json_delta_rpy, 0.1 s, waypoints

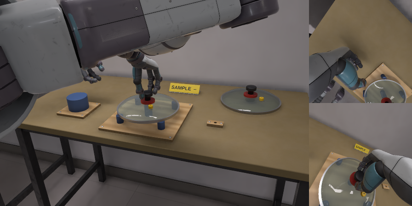R 738 -189 117, -1 -1 -100, 95 -32 0, 43, tips 21 26 153, 34 89 155, 9 89 155. L 811 69 153, -22 -79 -57, -15 -55 82, 43, tips 21 -27 153, 30 -89 155, 6 -90 154. Camera -171 -568 525, 85 33 -42, 34 -94 -5

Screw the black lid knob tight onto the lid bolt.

{"right": {"thumb": {"thumb_x": -0.3, "thumb_y": 0.0, "thumb_z": 0.1}, "index": {"index_x": 0.0, "index_y": -2.0, "index_z": 0.0}}, "left": {"position": {"x": -0.1, "y": 0.1, "z": 0.4}, "rotation": {"roll": 0.3, "pitch": 0.1, "yaw": 0.1}, "grip": 0.35, "thumb": {"thumb_x": 0.3, "thumb_y": -0.5, "thumb_z": 0.0}, "middle": {"middle_x": 0.0, "middle_y": -0.7, "middle_z": 0.0}}}
